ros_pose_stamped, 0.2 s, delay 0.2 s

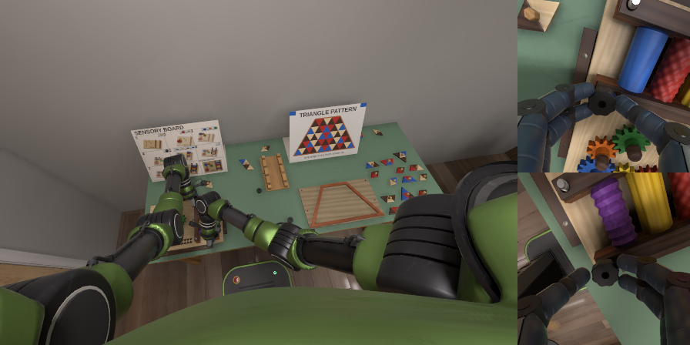R 327 154 89, 1 0 -100, 95 -32 1, 27, tips 0 -23 145, 12 22 146, -12 22 146. L 519 242 83, 1 0 -100, -98 -20 -1, 19, tips 0 19 144, 12 -18 146, -12 -17 146. Base. Camera 100 -9 1025, 48 -8 -88, -16 -99 0
right_pose: {position: {x: 0.3271, y: 0.1544, z: 0.0890}, orientation: {x: 0.814, y: 0.581, z: 0.005, w: 0.001}}
right_gripper: {position: 0.0275}
right_thumb: {thumb_x: 0.0000, thumb_y: -0.0227, thumb_z: 0.1453}
right_index: {index_x: 0.0115, index_y: 0.0218, index_z: 0.1461}
right_middle: {middle_x: -0.0115, middle_y: 0.0220, middle_z: 0.1464}
left_pose: {position: {x: 0.5185, y: 0.2424, z: 0.0828}, orientation: {x: -0.773, y: 0.634, z: -0.004, w: 0.002}}
left_gripper: {position: 0.0191}
left_thumb: {thumb_x: 0.0000, thumb_y: 0.0186, thumb_z: 0.1442}
left_index: {index_x: 0.0115, index_y: -0.0181, index_z: 0.1461}
left_middle: {middle_x: -0.0115, middle_y: -0.0171, middle_z: 0.1457}
base: {forward: 0.0000, left: 0.0000, turn_left: 0.000}

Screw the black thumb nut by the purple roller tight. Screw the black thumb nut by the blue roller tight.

right_pose: {position: {x: 0.3262, y: 0.1551, z: 0.0840}, orientation: {x: 0.969, y: 0.246, z: 0.000, w: 0.004}}
right_gripper: {position: 0.0036}
right_thumb: {thumb_x: 0.0000, thumb_y: -0.0004, thumb_z: 0.1363}
right_index: {index_x: 0.0115, index_y: 0.0037, index_z: 0.1404}
right_middle: {middle_x: -0.0115, middle_y: 0.0045, middle_z: 0.1404}
left_pose: {position: {x: 0.5189, y: 0.2414, z: 0.0992}, orientation: {x: -0.950, y: 0.312, z: -0.003, w: 0.001}}
left_gripper: {position: 0.0237}
left_thumb: {thumb_x: 0.0000, thumb_y: 0.0211, thumb_z: 0.1435}
left_index: {index_x: 0.0115, index_y: -0.0206, index_z: 0.1455}
left_middle: {middle_x: -0.0115, middle_y: -0.0198, middle_z: 0.1452}
base: {forward: 0.0001, left: 0.0001, turn_left: 0.000}
